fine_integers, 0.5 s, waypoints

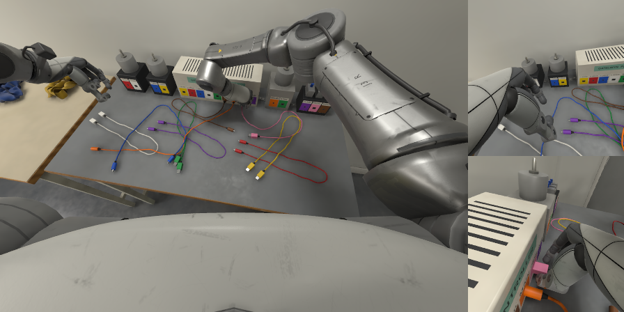R 683 -42 867, 43 -10 -90, -24 -97 0, 12, tips 15 30 134, 16 71 135, 7 46 78, -11 44 71. L 529 397 1047, 9 -33 -94, -96 -26 0, 13, tips 16 -30 122, 18 -72 123, 7 -47 80, -11 -43 71. Base. Head 0 62. Camera 120 3 1391, 47 0 -88, 0 -100 0
68348,-4211,86730,29880,-3565,6892,1234,1519,2994,13391,1635,7118,13516,689,4578,7828,-1074,4366,7082,52942,39692,104710,23043,-17611,4076,1348,1625,-2984,12237,1768,-7185,12313,711,-4718,7993,-1089,-4345,7086,0,0,0,-10,10810

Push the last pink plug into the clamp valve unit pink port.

65323,-3473,89598,29910,-3567,6796,1237,1530,3004,13393,1639,7039,13441,694,4664,7943,-1129,4371,7060,52927,39657,104717,23214,-17477,4113,1384,1650,-2956,12177,1735,-7173,12310,709,-4726,8010,-1087,-4344,7095,2,8,5,-133,10745
